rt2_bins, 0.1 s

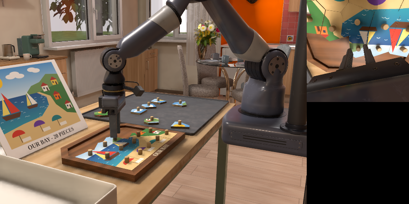R 443 368 49, -1 1 -100, -34 94 1, 30. Base. Camera -79 1138 376, 44 -87 -24, -89 -45 0

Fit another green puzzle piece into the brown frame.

0 128 116 134 128 128 133 185 128 128 128
